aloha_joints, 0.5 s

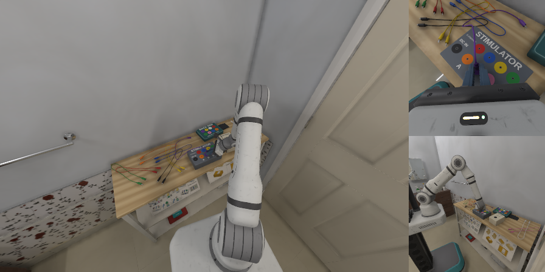R joints 28 47 114 74 48 -154, 560 -85 79, 36 62 -70, 86 -51 0, 11. Torso joints 536. Base. Head -18 43. Camera 1 124 793, 69 -23 -68, -31 -95 0
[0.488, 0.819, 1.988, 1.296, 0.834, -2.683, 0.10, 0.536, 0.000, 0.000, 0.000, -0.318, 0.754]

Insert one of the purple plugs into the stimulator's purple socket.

[0.485, 0.848, 1.976, 1.308, 0.822, -2.699, 0.00, 0.536, 0.000, 0.000, 0.000, -0.318, 0.754]
